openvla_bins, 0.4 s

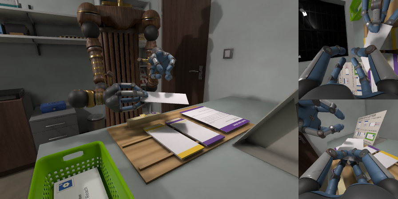R -23 -13 657, 98 -4 17, 9 96 -27, 2, tips 0 -12 178, 11 -1 178, 0 10 178, -11 0 178. L 66 -124 655, 6 56 -82, -76 56 33, 31, tips 0 25 178, 25 0 179, -1 -25 179, -26 0 179. Base. Camera 330, -2 -96 -26

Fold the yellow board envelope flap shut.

114 126 161 126 164 156 0 128 128 128 128 128 128 128 128 128 128 128 128 152 179 84 168 89 169 42 128 128 128 129 128 128 129 127 128 128 128 128 128 128 128
